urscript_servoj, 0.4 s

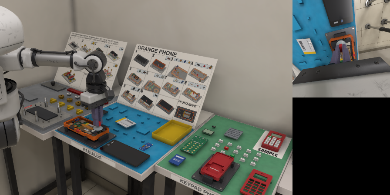R joints -70 101 81 128 -104 -90 31, 608 25 72, 0 0 -100, -100 0 0, 9. Torso joints 553. Base. Camera -25 -634 550, 75 53 -39, 59 -81 3
servoj([-1.2145, 1.7626, 1.4147, 2.2340, -1.8227, -1.5718, 0.5400])
rq_move(235)
set_torso([0.553])
set_base([0.000, 0.000, 0.0000])

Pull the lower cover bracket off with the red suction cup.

servoj([-1.1686, 1.7716, 1.4163, 2.0156, -1.8242, -1.6203, 0.7056])
rq_move(254)
set_base([0.000, 0.000, 0.0001])
